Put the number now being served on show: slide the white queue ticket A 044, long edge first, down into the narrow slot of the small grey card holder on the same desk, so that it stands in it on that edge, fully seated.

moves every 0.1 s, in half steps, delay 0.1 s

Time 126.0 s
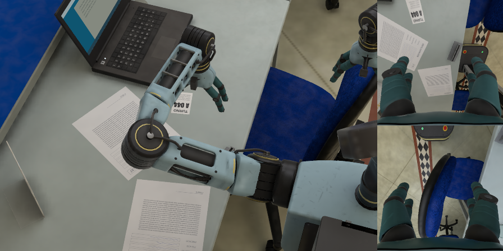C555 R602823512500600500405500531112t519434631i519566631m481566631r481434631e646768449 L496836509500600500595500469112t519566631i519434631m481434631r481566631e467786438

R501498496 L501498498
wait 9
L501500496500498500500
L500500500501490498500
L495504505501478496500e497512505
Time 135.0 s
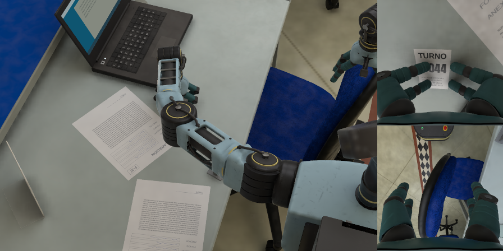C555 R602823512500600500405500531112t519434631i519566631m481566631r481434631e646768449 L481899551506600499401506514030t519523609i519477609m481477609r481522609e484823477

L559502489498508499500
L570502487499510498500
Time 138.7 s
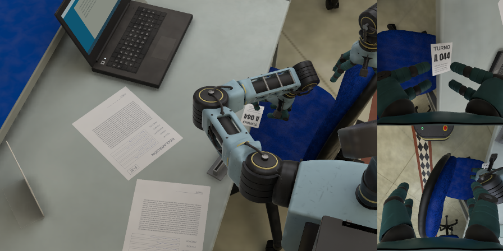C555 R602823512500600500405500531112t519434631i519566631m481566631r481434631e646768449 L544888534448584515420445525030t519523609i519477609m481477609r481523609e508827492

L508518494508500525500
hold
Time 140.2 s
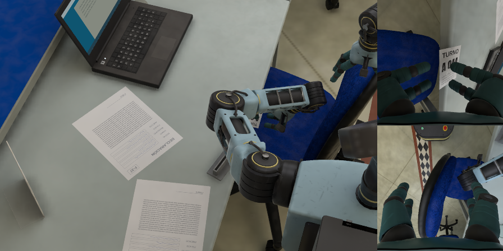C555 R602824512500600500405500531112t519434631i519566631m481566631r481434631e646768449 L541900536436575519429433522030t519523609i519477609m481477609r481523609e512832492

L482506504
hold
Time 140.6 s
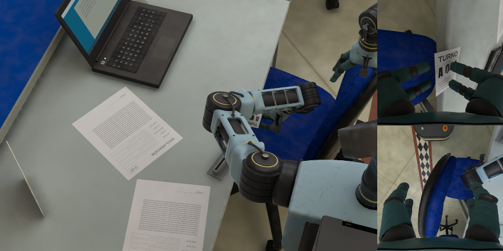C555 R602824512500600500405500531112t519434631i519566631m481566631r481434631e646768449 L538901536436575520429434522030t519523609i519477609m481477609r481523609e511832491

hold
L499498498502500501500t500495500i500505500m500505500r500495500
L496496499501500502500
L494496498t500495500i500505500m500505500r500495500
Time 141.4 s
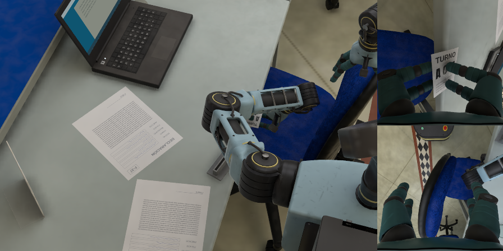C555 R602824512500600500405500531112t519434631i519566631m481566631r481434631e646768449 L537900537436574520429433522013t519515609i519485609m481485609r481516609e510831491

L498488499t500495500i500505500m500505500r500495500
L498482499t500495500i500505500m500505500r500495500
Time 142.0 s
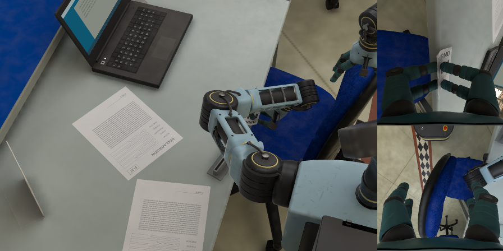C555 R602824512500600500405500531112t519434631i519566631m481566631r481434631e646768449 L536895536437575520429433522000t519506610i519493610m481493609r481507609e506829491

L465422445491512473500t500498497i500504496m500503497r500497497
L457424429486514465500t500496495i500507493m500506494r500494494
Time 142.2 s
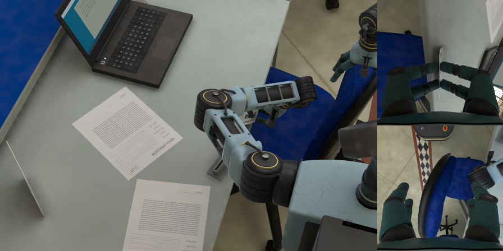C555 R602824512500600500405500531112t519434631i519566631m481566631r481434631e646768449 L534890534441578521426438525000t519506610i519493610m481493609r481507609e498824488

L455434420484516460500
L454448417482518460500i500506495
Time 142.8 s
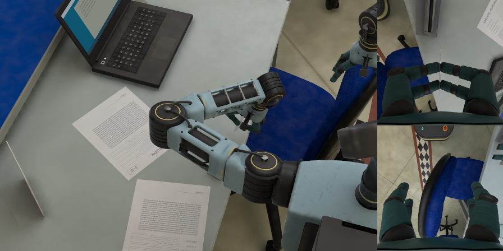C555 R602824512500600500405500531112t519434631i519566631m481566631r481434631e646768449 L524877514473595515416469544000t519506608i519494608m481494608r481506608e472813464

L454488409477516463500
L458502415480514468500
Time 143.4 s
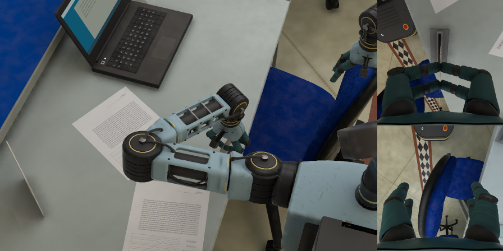C555 R602823512500600500405500531112t519434631i519566631m481566631r481434631e646768449 L515879495499600502418498557000t519506608i519494608m481494608r481506608e463805440

hold
hold
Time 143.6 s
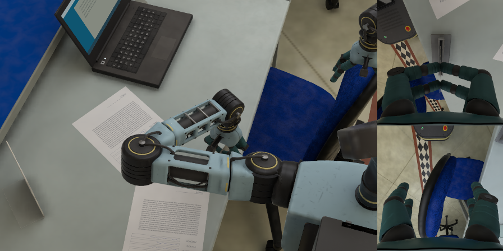C555 R602824512500600500405500531112t519434631i519566631m481566631r481434631e646768449 L514881493500600501418499557000t519506608i519494608m481494608r481506608e463804440

hold
hold
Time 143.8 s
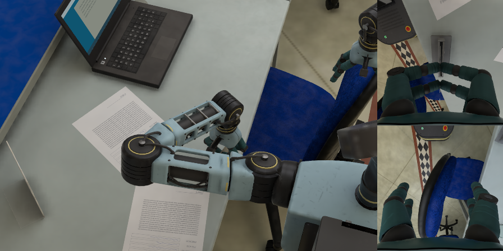C555 R602824512500600500405500531112t519434631i519566631m481566631r481434631e646768449 L514881493500600501418499557000t519506608i519494608m481494608r481506608e463804440

hold
L499502496499500502500
L497506495
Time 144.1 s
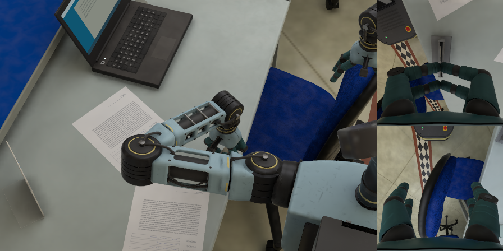C555 R602824512500600500405500531112t519434631i519566631m481566631r481434631e646768449 L514881493500600501418499557000t519506608i519494608m481494608r481506608e463804440

L497510495501500504500
L499512496
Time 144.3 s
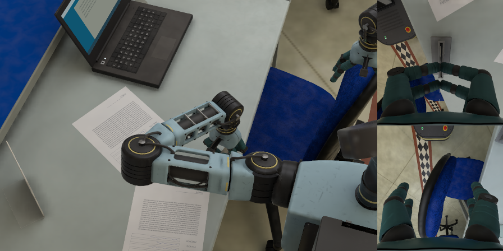C555 R602824512500600500405500531112t519434631i519566631m481566631r481434631e646768449 L513882493499600501418499557000t519506608i519494608m481494608r481506608e463804440

L501512496503500505500
L503512497
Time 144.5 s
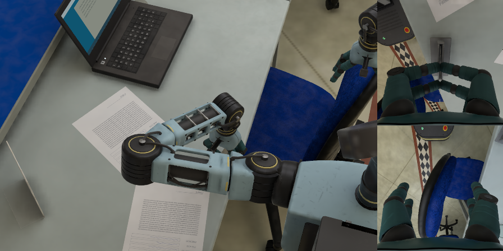C555 R602824512500600500405500531112t519434631i519566631m481566631r481434631e646768449 L513884493498600501418497557000t519506608i519494608m481494608r481506608e463804440

L503512497
L503512497501500502500
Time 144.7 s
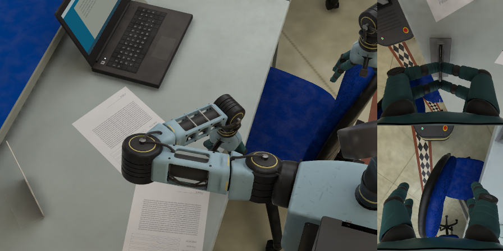C555 R602824512500600500405500531112t519434631i519566631m481566631r481434631e646768449 L513885492497600502418496557000t519506608i519494608m481494608r481506608e463805441

L503512497
L503512497503502503500
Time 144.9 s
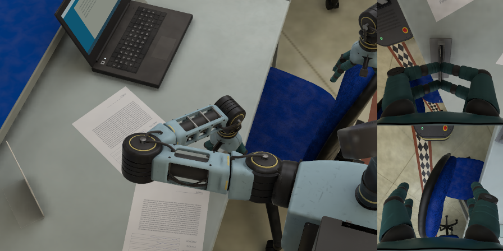C555 R602824512500600500405500531112t519434631i519566631m481566631r481434631e646768449 L513886492496600502418496557000t519506608i519494608m481494608r481506608e463805442

L503512497
L503512497503500503500
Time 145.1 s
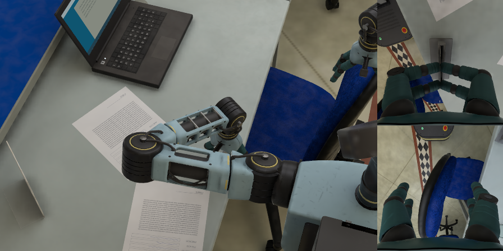C555 R602824512500600500405500531112t519434631i519566631m481566631r481434631e646768449 L514887492495600503418495557000t519506608i519494608m481494608r481506608e463805442

L501510496
L501506498
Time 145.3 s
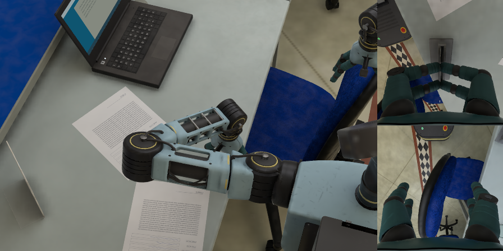C555 R602824512500600500405500531112t519434631i519566631m481566631r481434631e646768449 L514888492495600503418494557000t519506608i519494608m481494608r481506608e464805443

L501504498
hold
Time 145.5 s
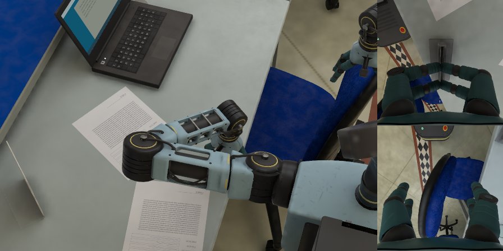C555 R602824512500600500405500531112t519434631i519566631m481566631r481434631e646768449 L514889492495600504418493557000t519506608i519494608m481494608r481506608e464805443

hold
hold
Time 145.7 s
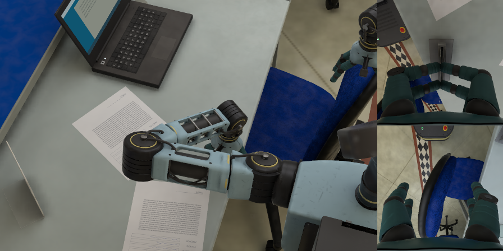C555 R602824512500600500405500531112t519434631i519566631m481566631r481434631e646768449 L514889492495600504418493557000t519506608i519494608m481494608r481506608e464805443

L502496499t500498499i500503498m500503498r500497498
Lt500499500i500501500m500501500r500499500
L501492496t500502500i500498500m500498500r500502500
L501490496t500504500i500497500m500496500r500504500
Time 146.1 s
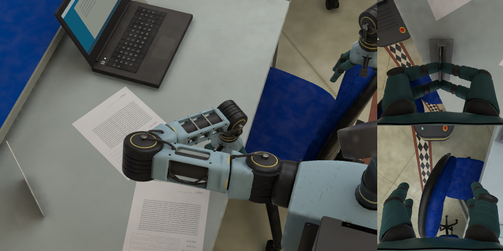C555 R602824512500600500405500531112t519434631i519566631m481566631r481434631e646768449 L514889492495600504418493557000t519506608i519493608m481494608r481507608e464805443

L501480496t500507499i500494499m500493499r500507499
L503468497t500517501i500482501m500482501r500518501
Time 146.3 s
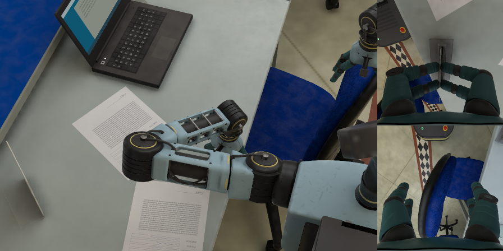C555 R602824512500600500405500531112t519434631i519566631m481566631r481434631e646768449 L514888492495600504418493557001t519509608i519492608m481491608r481509608e463805442

L504452493t500526511i500473510m500474510r500526510e498502483
L507436489i500478510m500477511r500521510
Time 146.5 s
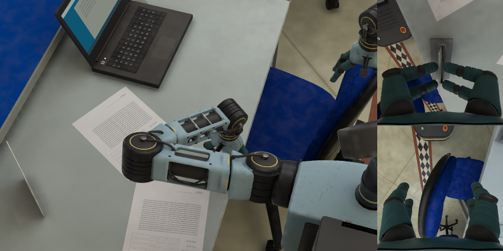C555 R602824512500600500405500531112t519434631i519566631m481566631r481434631e646768449 L514885492494600504418493557020t519519609i519483609m481482609r481518609e463805441

L511416480t500513507i500485508r500514508
L510416478
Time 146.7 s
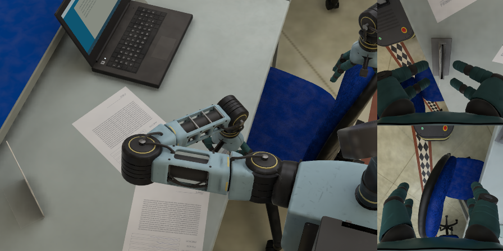C555 R602824512500600500405500531112t519434631i519566631m481566631r481434631e646768449 L514879491495600504418493557050t519534618i519468617m481468617r481532617e463804438

L509440482
Lm500499500
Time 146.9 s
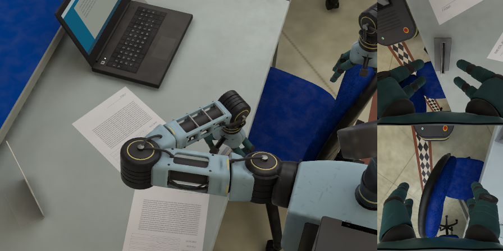C555 R602823512500600500405500531112t519434631i519566631m481566631r481434631e646768449 L515872489495600504418493557056t519536619i519464619m481464619r481535619e463804436

Lr500501500
hold
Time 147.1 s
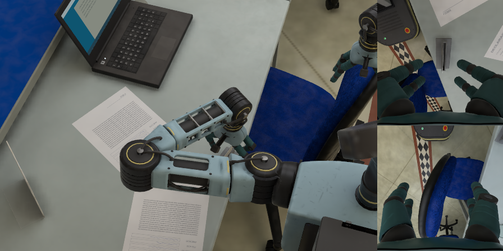C555 R602823512500600500405500531112t519434631i519566631m481566631r481434631e646769449 L516870489495600504418493557056t519536619i519464619m481463619r481536619e463804436

hold
L501498498
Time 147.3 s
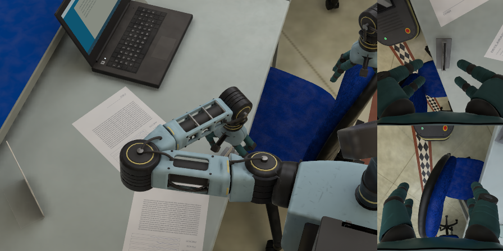C555 R602824512500600500405500531112t519434631i519566631m481566631r481434631e646768449 L516870489495600504418493557056t519536619i519463619m481463619r481536619e463804436

L499490502
L499478510
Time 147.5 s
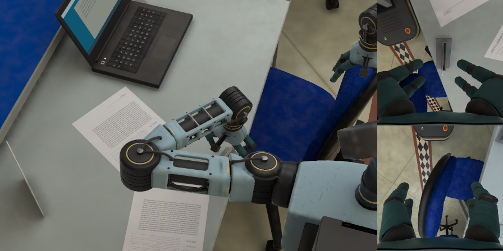C555 R602824512500600500405500531112t519434631i519566631m481566631r481434631e646768449 L515870489495600504418493557056t519536619i519463619m481463619r481536619e463804436

L496458522
L495436534
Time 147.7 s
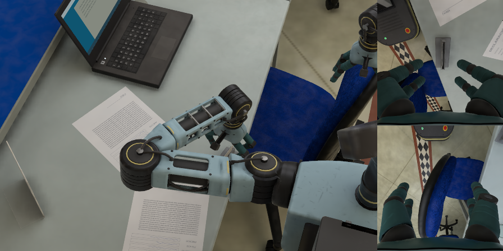C555 R602823512500600500405500531112t519434631i519566631m481566631r481434631e646768449 L515867490495600504418494557056t519536619i519463619m481463619r481536619e463804437

L496428538
L497434534
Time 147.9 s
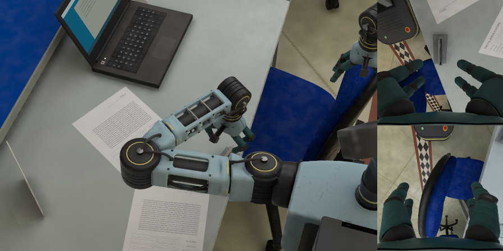C555 R602824512500600500405500531112t519434631i519566631m481566631r481434631e646768449 L515861494495600504418493557056t519536619i519463619m481463619r481536619e463804439

L498452522
L499472510
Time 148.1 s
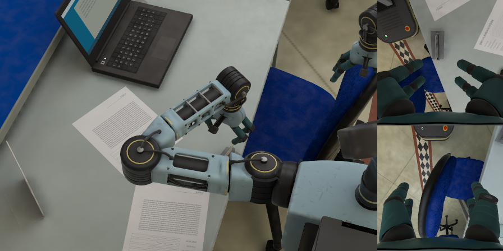C555 R602824512500600500405500531112t519434631i519566631m481566631r481434631e646768449 L514857496495600503418494557056t519536619i519463619m481463619r481536619e463805440

hold
hold
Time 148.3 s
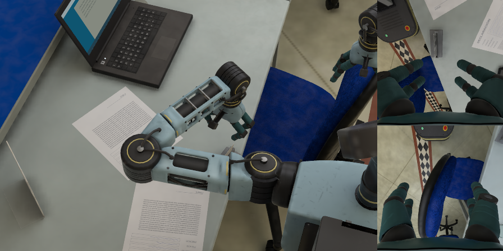C555 R602824512500600500405500531112t519434631i519566631m481566631r481434631e646768449 L514855497495600503418494557056t519536619i519463619m481463619r481536619e463805441

hold
hold
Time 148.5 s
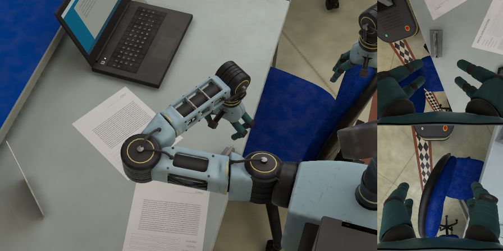C555 R602823512500600500405500531112t519434631i519566631m481566631r481434631e646768449 L514855497495600504418494557056t519536619i519463619m481463619r481536619e463805441

hold
hold
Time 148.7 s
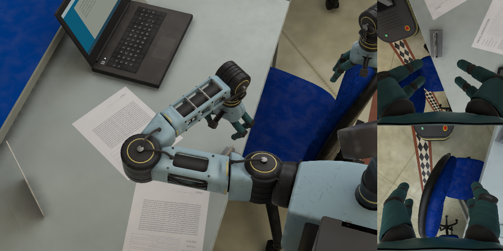C555 R602824512500600500405500531112t519434631i519566631m481566631r481434631e646768449 L514855497495600504418493557056t519536619i519463619m481463619r481536619e463805441

hold
hold
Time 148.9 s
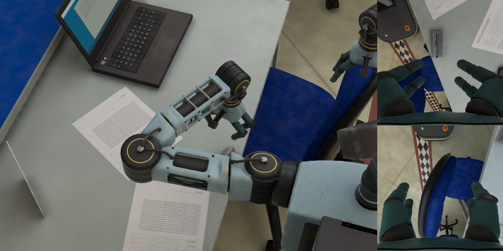C555 R602824512500600500405500531112t519434631i519566631m481566631r481434631e646768449 L514855497495600504418493557056t519536619i519463619m481463619r481536619e463805441

hold
hold
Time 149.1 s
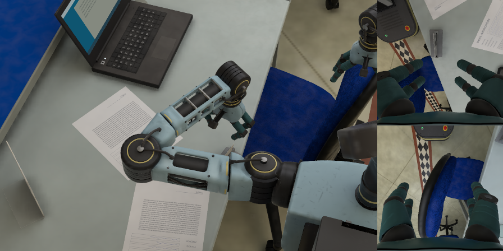C555 R602824512500600500405500531112t519434631i519566631m481566631r481434631e646768449 L514855497495600504418493557056t519536619i519463619m481463619r481536619e463805441

done
